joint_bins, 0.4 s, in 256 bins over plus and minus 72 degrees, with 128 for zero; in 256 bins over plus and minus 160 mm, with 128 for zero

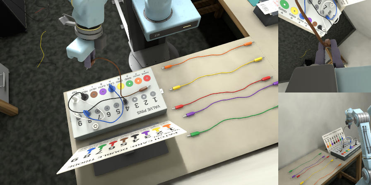R joints 35 24 -5 75 -23 72 -111, 513 -383 324, 21 -28 -94, 76 -55 33, 13. Torso joints 453. Camera 871 -313 780, -42 7 -91, 30 95 -7

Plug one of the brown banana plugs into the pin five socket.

136 131 131 149 170 107 160 0 128
